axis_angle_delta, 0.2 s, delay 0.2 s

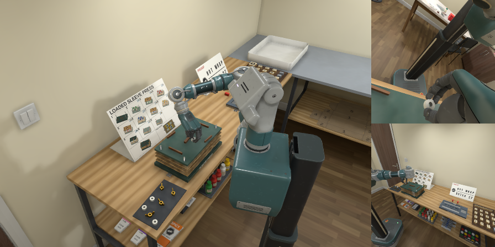R 320 -303 196, 0 0 -100, -82 57 1, 13, tips 15 31 124, 24 59 125, 6 59 125, -10 42 56, -22 42 51. Base. Camera 99 677 1062, 20 -76 -61, -97 -25 0

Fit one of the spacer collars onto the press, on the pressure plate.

position: 0.0 0.0 0.0; gripper: 0.0; thumb: 0.0 1.2 -0.3; index: -0.1 -0.7 -0.2; middle: 0.0 -0.5 -0.2; ring: 0.0 0.0 0.0; little: 0.0 0.0 0.0
base: -2.9 -7.7 0.1
